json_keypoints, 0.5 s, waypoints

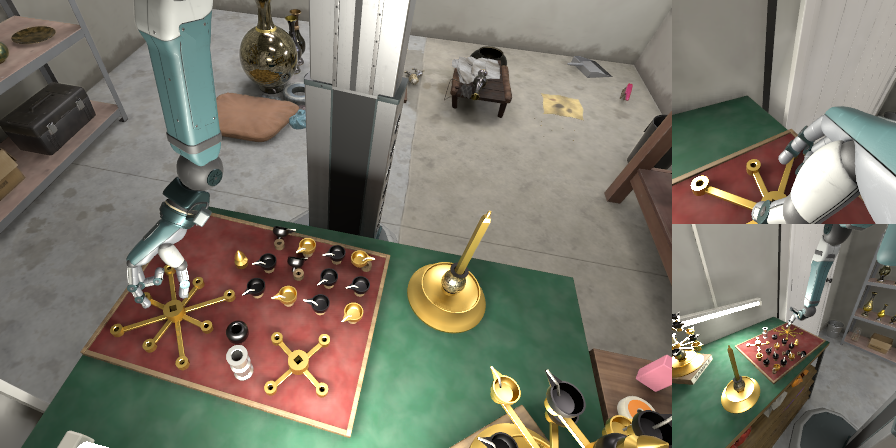R 622 -130 86, 44 33 -84, 61 -79 0, 31, tips 15 15 124, 16 78 126, 7 44 75. Base. Camera 844 251 700, -61 -19 -77, -33 94 3
{"arm": {"points": [570.0, -169.8, 186.0, 606.8, -109.6, 85.7, 637.6, -149.8, 85.6], "thumb": [15.1, 15.4, 124.5], "index": [15.5, 78.2, 125.6], "middle": [6.6, 43.9, 74.6]}, "base": [0.0, 0.0, 0.000]}

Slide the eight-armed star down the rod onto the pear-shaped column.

{"arm": {"points": [566.0, -171.9, 132.2, 603.0, -111.9, 31.9, 633.5, -151.8, 31.9], "thumb": [15.3, 15.7, 124.4], "index": [15.6, 78.3, 125.6]}}
